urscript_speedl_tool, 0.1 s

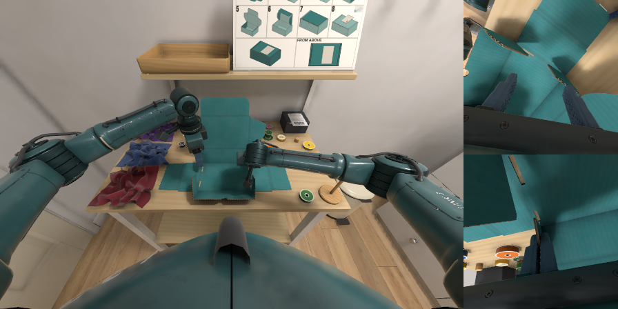R 76 477 424, 4 80 59, -100 1 5, 3. L -125 404 387, 0 100 1, -36 -1 93, 70. Base. Head 0 46. Camera 528, 0 72 70, 100 0 0

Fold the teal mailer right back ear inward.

speedl(in_tool([0.053, -0.010, 0.022, 0.04, 0.28, 0.03]), a=5) # right
rq_move(246) # right
speedl(in_tool([-0.011, -0.006, 0.125, 0.27, 0.01, 0.04]), a=5) # left
rq_move(94) # left
set_base([0.000, 0.000, 0.00])
set_head([0.00, 0.00])
